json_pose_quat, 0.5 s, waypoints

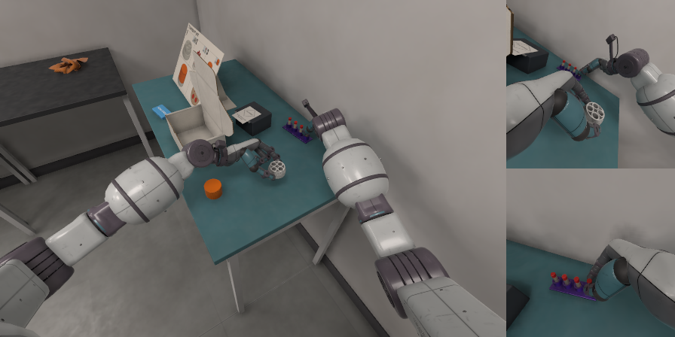R 918 -117 51, 39 42 -82, 72 -69 -1, 1, tips 21 42 153, 24 71 155, 9 54 93. L 660 10 90, -22 -84 -50, -97 25 1, 32, tips 22 -22 153, 22 -92 154, 9 -56 78. Base. Head 7 48. Camera 131 10 677, 66 9 -75, 13 -99 0
{"right": {"position": [0.918, -0.117, 0.051], "rotation": [0.121, -0.877, -0.375, -0.273], "gripper": 0.001, "thumb": [0.021, 0.042, 0.153], "index": [0.024, 0.071, 0.155], "middle": [0.009, 0.054, 0.093]}, "left": {"position": [0.660, 0.010, 0.090], "rotation": [0.398, 0.530, -0.684, 0.303], "gripper": 0.032, "thumb": [0.022, -0.022, 0.153], "index": [0.022, -0.092, 0.154], "middle": [0.009, -0.056, 0.078]}, "base": [0.000, 0.000, 0.000], "head": [0.130, 0.845]}

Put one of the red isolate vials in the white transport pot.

{"right": {"position": [0.917, -0.117, 0.072], "gripper": 0.000, "thumb": [0.022, 0.052, 0.150], "index": [0.025, 0.062, 0.151], "middle": [0.009, 0.054, 0.085]}, "left": {"gripper": 0.016, "thumb": [0.025, -0.056, 0.144], "index": [0.027, -0.058, 0.145]}, "head": [0.128, 0.845]}
